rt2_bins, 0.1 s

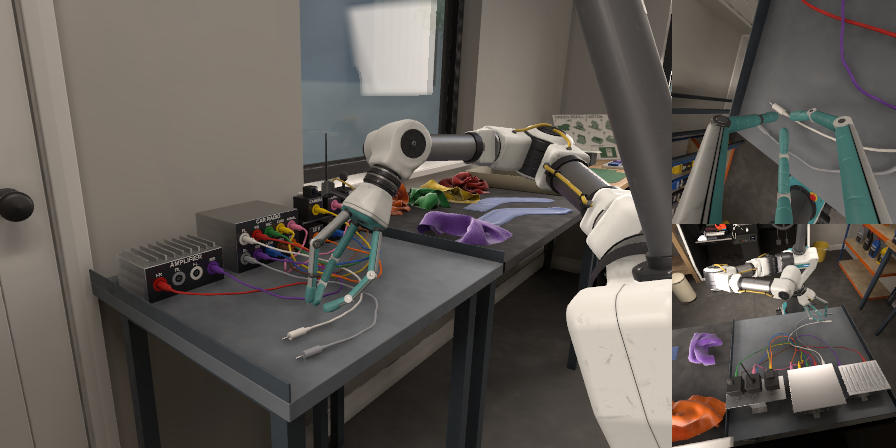R 555 36 49, 13 58 -81, -18 -79 -59, 21, tips 0 -17 199, 15 8 199, -15 8 199. Base. Camera 87 522 357, 64 -72 -26, -75 -66 0

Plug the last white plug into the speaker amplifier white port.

0 129 133 127 127 128 130 224 128 128 128 128 128 128 128 128 128 128 128 128
